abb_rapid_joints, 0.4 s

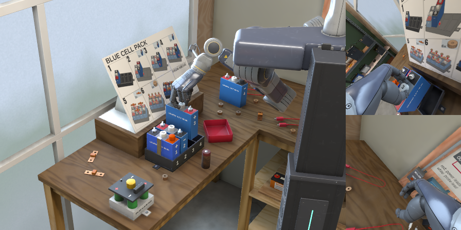R joints -8 54 -30 76 -1 -97 44, 602 -18 231, 0 0 -100, 98 -19 0, 34, tips 15 22 125, 24 72 125, 7 72 125, -10 40 66, -22 39 60. L joints -25 48 76 124 -81 -93 36, 231 451 205, 1 0 -100, 60 -80 1, 15, tips 14 -33 124, 24 -60 125, 7 -64 125, -10 -43 56, -22 -42 51. Torso joints 632. Base. Camera -1276 242 1085, 84 14 -52, 17 -99 1
T_ROB_R: MoveAbsJ [-8.3,54.4,-29.9,75.5,-0.9,-97.4,43.5], vmax, fine, tool0;
T_ROB_R: g_MoveTo 34.2;
T_ROB_R: Set_thumb [15.2,22.3,124.7];
T_ROB_R: Set_index [23.9,71.5,125.3];
T_ROB_R: Set_middle [6.6,71.5,125.3];
T_ROB_R: Set_ring [-9.8,40.4,66.2];
T_ROB_R: Set_little [-21.7,38.9,59.5];
T_ROB_L: MoveAbsJ [-25.0,47.8,75.6,123.6,-81.2,-92.8,35.8], vmax, fine, tool0;
T_ROB_L: g_MoveTo 14.5;
T_ROB_L: Set_thumb [13.6,-32.5,124.0];
T_ROB_L: Set_index [23.7,-59.8,125.0];
T_ROB_L: Set_middle [7.1,-64.3,125.5];
T_ROB_L: Set_ring [-9.9,-43.1,55.8];
T_ROB_L: Set_little [-21.9,-41.9,51.0];
Set_torso [632.4];
Set_base [0.0,0.0,0.0];

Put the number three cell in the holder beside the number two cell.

T_ROB_R: MoveAbsJ [-8.2,54.4,-29.9,75.7,-0.9,-97.5,43.5], vmax, fine, tool0;
T_ROB_R: Set_thumb [15.4,22.4,124.7];
T_ROB_R: Set_index [24.0,71.5,125.4];
T_ROB_R: Set_middle [6.7,71.5,125.3];
T_ROB_R: Set_ring [-9.8,40.4,66.4];
T_ROB_R: Set_little [-21.5,38.9,59.6];
T_ROB_L: MoveAbsJ [-26.8,45.9,78.5,123.5,-79.3,-91.9,37.7], vmax, fine, tool0;
T_ROB_L: g_MoveTo 0.0;
T_ROB_L: Set_thumb [16.3,-58.7,113.8];
T_ROB_L: Set_index [21.5,-49.1,121.1];
T_ROB_L: Set_middle [5.7,-46.8,116.5];
T_ROB_L: Set_ring [-10.0,-43.3,55.6];
T_ROB_L: Set_little [-21.6,-41.9,51.2];
